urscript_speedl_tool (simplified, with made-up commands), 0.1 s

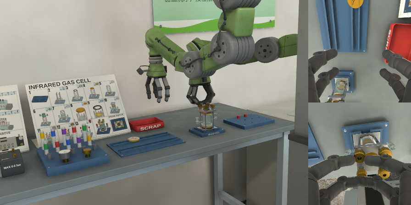R 196 337 1436, 5 99 -13, 93 -1 36, 12, tips 19 -14 131, 18 15 131, -18 5 129, -18 -5 129. L 0 288 1419, 0 100 0, -45 0 89, 74, tips 19 45 146, 18 -45 147, -18 -45 146, -18 45 146. Base. Camera 467, -1 21 98, 100 5 0

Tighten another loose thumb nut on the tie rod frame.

right: speedl(in_tool([0.005, -0.044, -0.002, 0.28, 0.00, 2.06]), a=5)
right: rq_move(255)
right: set_thumb([0.000, 0.000, 0.000])
right: set_index([0.000, 0.000, 0.000])
right: set_middle([0.000, 0.000, 0.000])
right: set_ring([0.000, 0.000, 0.000])
left: speedl(in_tool([0.000, 0.000, 0.000, 0.00, 0.00, 0.00]), a=5)
left: rq_move(105)
left: set_thumb([0.000, 0.000, 0.000])
left: set_index([0.000, 0.000, 0.000])
left: set_middle([0.000, 0.000, 0.000])
left: set_ring([0.000, 0.000, 0.000])
set_base([0.000, 0.000, 0.00])
